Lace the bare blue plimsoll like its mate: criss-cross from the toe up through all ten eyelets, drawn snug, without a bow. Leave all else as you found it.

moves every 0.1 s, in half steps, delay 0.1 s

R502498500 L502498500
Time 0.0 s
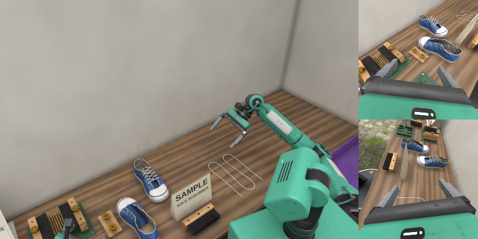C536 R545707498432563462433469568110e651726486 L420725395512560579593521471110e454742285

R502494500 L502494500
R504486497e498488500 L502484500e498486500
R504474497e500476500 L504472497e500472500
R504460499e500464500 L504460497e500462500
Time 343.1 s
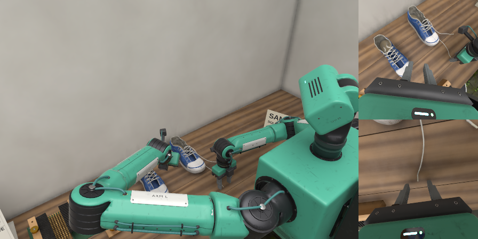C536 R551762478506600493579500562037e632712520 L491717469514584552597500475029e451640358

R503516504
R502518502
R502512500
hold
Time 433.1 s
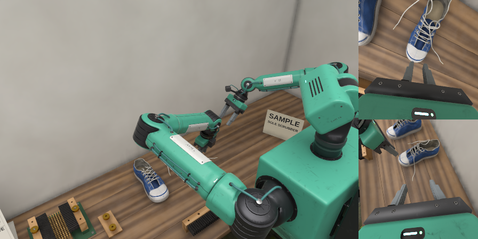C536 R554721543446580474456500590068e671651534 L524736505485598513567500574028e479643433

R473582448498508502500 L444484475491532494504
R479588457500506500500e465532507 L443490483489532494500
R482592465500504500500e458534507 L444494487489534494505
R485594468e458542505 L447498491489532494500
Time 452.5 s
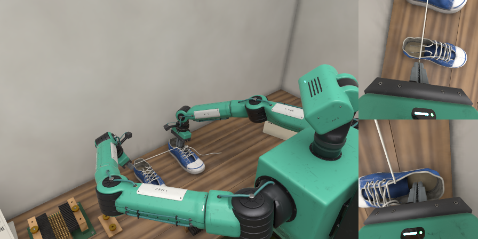C536 R496761540483598486440500580003e587677512 L444743491533591523557500418002e454670391

R505444497497500507500 L509496502
R515416501494500511500
R528406508491500514508
R548412513489506517500
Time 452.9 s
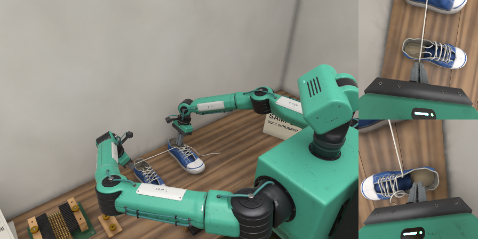C536 R497748540478596484440499580003e594670519 L444743491533592523557500418002e454670391

R567430508489512517522
R586460500490520519500
R597484494492526518518
R603496493492528518500e634488535
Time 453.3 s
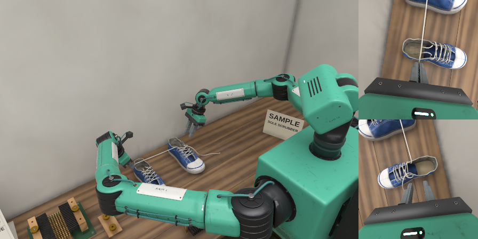C536 R513737541463591481450498586038e618662531 L444743492533592523557500418002e454670392

R600498491490526519514 Le502502512
R600510489491526516500
R596522492493524516507
R588546492493520514500
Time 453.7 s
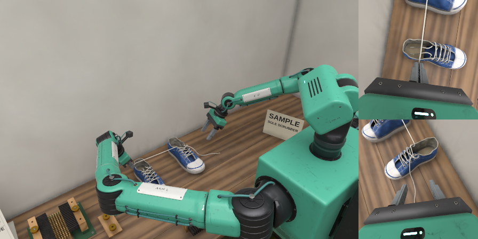C536 R534738539448584485469498595067e647658537 L445742492533592523557500418002e454669392

R576564494494516509500
R564580495495512507500
R552578495497508505500
R538562494498506502500
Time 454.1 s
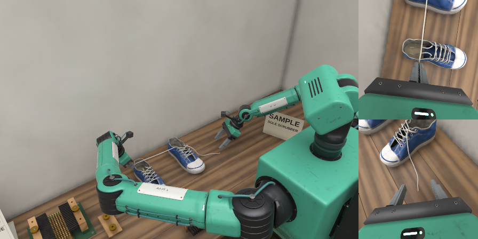C536 R550752538440579488480500598067e665665536 L445743492533592523557500418002e454669392

R526542497500504502500
R512520498
hold
hold
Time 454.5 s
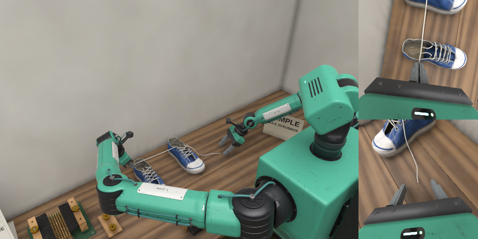C536 R554760538439579489482500598067e669670534 L445743492533592523557500418002e454669392

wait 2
R493502495500500500481
R484504493500500500461
R482506493
R482506493500500500479
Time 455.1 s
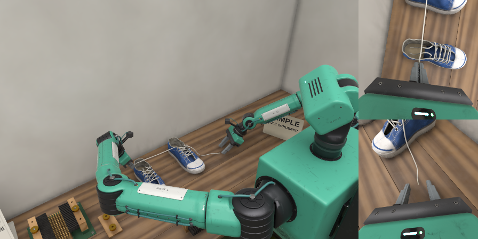C536 R553761537439579489482500598034e667671535 L445743492533592523557500418002e454669392

R482508493
R484510493
R493514495
R500514498
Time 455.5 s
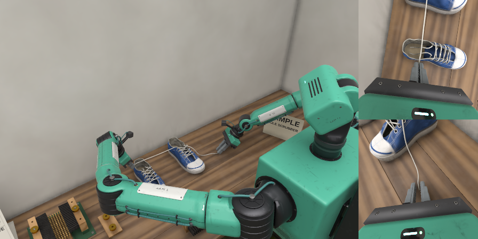C536 R549763536439579489482500598013e662672535 L445743492533592523557500418002e454669392

R502508498
R502502498500500500487
hold
hold
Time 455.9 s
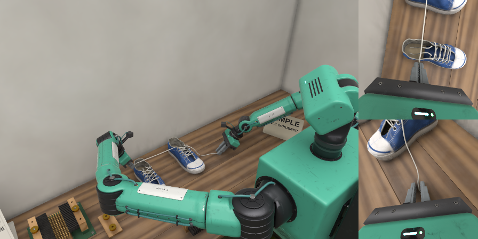C536 R549765536439578489482500598010e662673535 L445743492533592523557500418002e454669392

hold
hold
hold
R502478500
R502450500
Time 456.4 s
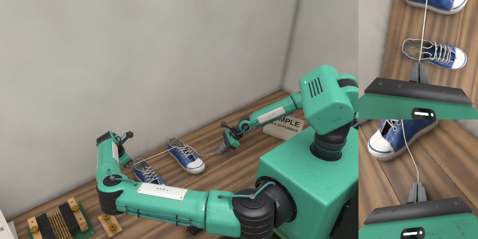C536 R548765536439578489482500598001e662673535 L445743492533592523557500418002e454669392

R500420500500498500500e515456503
R499404506500496500500 L502496498
R496408527500484500500
R489428547498472502500
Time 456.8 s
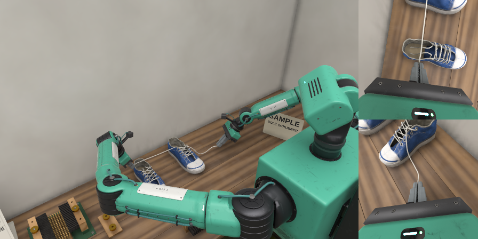C536 R548750537439579488481500598001e665665536 L445743492533592523557500418002e454670392

R486452562498466502500
R487474566498466502500
R485482566500464502500
R491486565501464504500 L499498496
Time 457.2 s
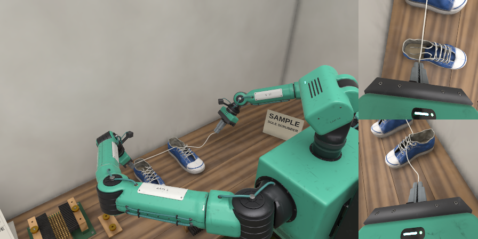C536 R546739550443578473459501591001e662669536 L445743492533592523557500418002e454670392

R511502563501472504500 L499498494
R533520561500482502500 L499498494
R540526547 L499496496
R537524531
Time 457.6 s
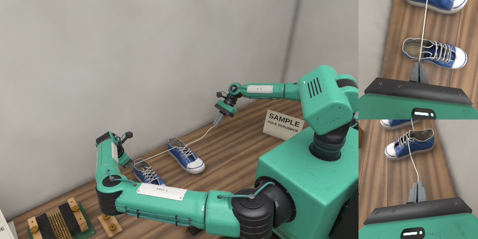C536 R547739564448576461440500580001e652674536 L444743491533592523557500418002e454670391

R522514516
hold
R504498499
hold
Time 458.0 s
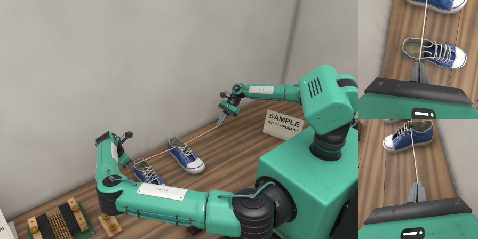C536 R552743569448576461440500580001e653676535 L444743491533592523557500418002e454669391

L502498498
R497498496 L506498501
R491496494 L509498504500498500500
R480490502502512498500e480490502 L513496512498488502500
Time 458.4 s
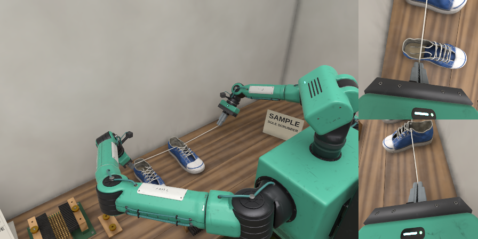C536 R551743569448576461440500580001e653676535 L444743492533592523557500418002e454670391

R470484512502524498500e482484502 L516492519496476503500
R463480518502530498500 L517490523496468503500
R461480520502532498500 L517492523498464502500
R461480516502534498500 L517492525498464502500
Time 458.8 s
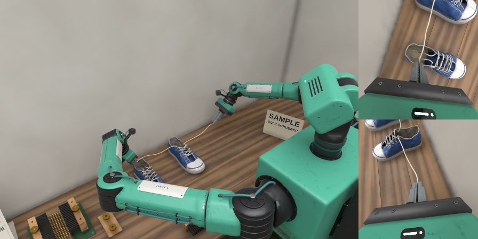C536 R544740572444578471455500589001e650673536 L448742496527593526572499431002e454667392

R462484512502536500500 L517492525496464503500
R466488503502536500500 L521492524495464503500
R470492494502534500500 L525492521495464503500
R475494489500530500500 L527494521495464503500
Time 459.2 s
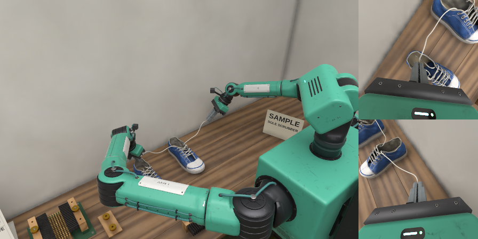C536 R536737574439579488480500598001e648669536 L452740502517594530588499453002e454664395

R479496488500526502500 L529498521495464503500
R488498492500516502500 L533500520494466501500
L537500521492466502500
L539500519492464502500
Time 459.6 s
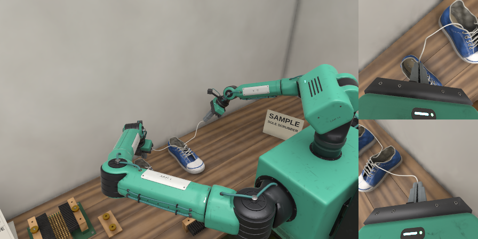C536 R532737572438578498496500600001e648665537 L458741506507596528597499478002e456660400

L541500520492464502500
L538504517492464500500
L538504515492464500500
L538512506492464502500
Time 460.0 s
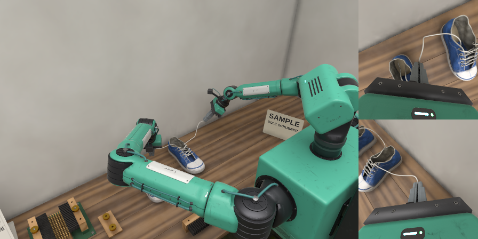C536 R533737573438578498496500600001e648665537 L466741511499597523600499505002e460657408

L543522499492464500500
L542534487494466499500
L545546478493466497500
L546556468493468497500
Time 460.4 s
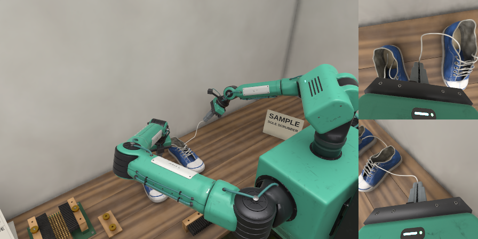C536 R533737573438578497496500600001e648665537 L475748510494598517595501532002e463657414

L549560461493472497500e509520514
L544554456496482499500e506514509
L538548455498492498500e500520500
L527538464
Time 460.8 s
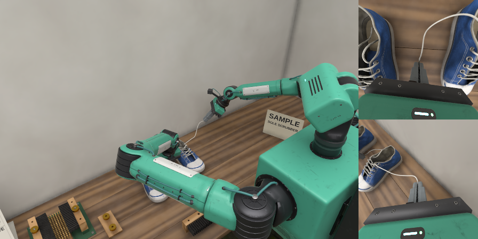C536 R533737573438578497495500600001e648665537 L485760502493599512588501547002e464660416

L515530474
L505512487
L503504493500500500514
hold
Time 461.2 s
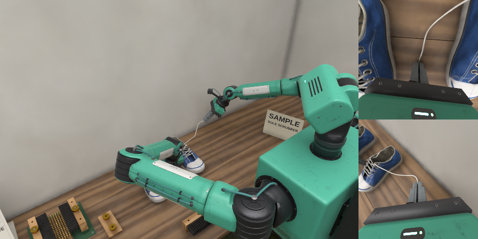C536 R533737573438578497496500600001e648665537 L488766497493599511588500548002e464663415

hold
hold
L502494498
L502474498
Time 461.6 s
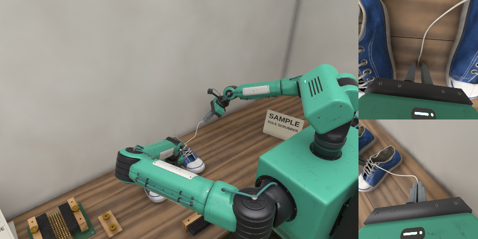C536 R533737573438578497496500600001e648665537 L488766497493599511588500548016e464663415

L502450498
L502422500
L502406502500502500503
L504410509502512500500e499452494
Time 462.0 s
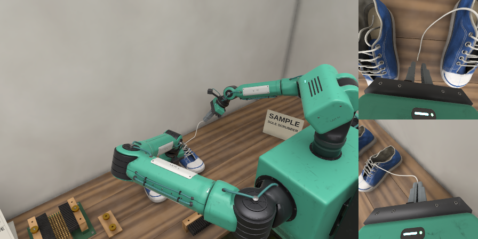C536 R532737573438578497495500600001e648665537 L489753497493599512588500548016e462657413

L510426518504522501504e502466500
L514448526504530501500e506486509
L514470530504534499500e510496516
L515484532504536499500e510506518
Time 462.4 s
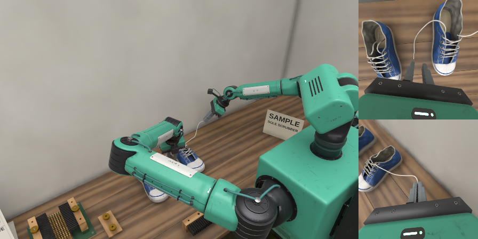C536 R533737573438578497496500600001e648665537 L491739502495599515595500531021e462649412

L514490530504534501504
L514494530504534501500
L514494530506536499503
L514494530506536499500
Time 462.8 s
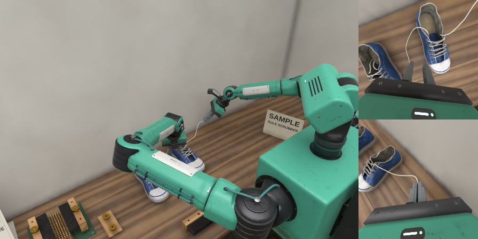C536 R532737573438578497496500600001e648665537 L494737509500598519600499505028e464650415

L514492530504534499500
L514492530504536501500
L516494529506536501504
L516496529506534499500
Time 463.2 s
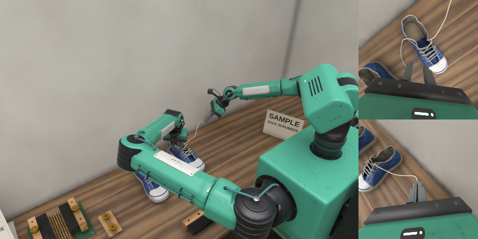C536 R533737573438578497496500600001e648665537 L497736517506598521597499477032e466653419

L516496529504534499500
L518498529504534499500
L520502528506536499500
L522506528505536497500
